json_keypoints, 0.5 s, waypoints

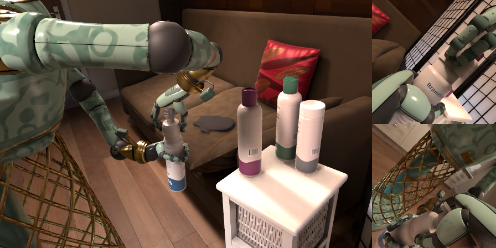R 338 -98 848, 1 13 -99, -82 57 7, 39, tips 18 11 105, 17 64 106, 3 63 105. L 345 -133 774, 15 -99 1, -99 -15 0, 3, tips 14 -27 101, 17 -47 101, 5 -39 103. Camera 125 -667 1162, 36 81 -46, 88 -46 -11
{"right": {"points": [336.7, -113.8, 966.6, 362.5, -115.0, 845.8, 314.0, -81.1, 849.6], "thumb": [17.9, 11.5, 104.6], "index": [17.3, 64.0, 105.5], "middle": [2.9, 62.8, 105.4]}, "left": {"points": [326.8, -14.7, 772.2, 333.4, -135.0, 773.6, 356.2, -131.6, 773.6], "thumb": [14.2, -26.9, 100.8], "index": [17.1, -46.7, 101.3], "middle": [5.5, -38.5, 102.7]}}

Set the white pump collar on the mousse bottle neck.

{"right": {"points": [350.9, -116.9, 963.5, 359.1, -110.5, 841.9, 323.4, -85.1, 848.9], "thumb": [17.8, 36.5, 98.6], "index": [16.4, 47.0, 101.5], "middle": [4.0, 53.6, 103.3]}, "left": {"points": [326.5, -14.8, 773.1, 334.6, -134.9, 774.3, 354.4, -131.9, 774.3], "thumb": [15.7, -49.8, 92.4], "index": [16.7, -37.4, 98.1], "middle": [3.9, -32.3, 99.8]}}
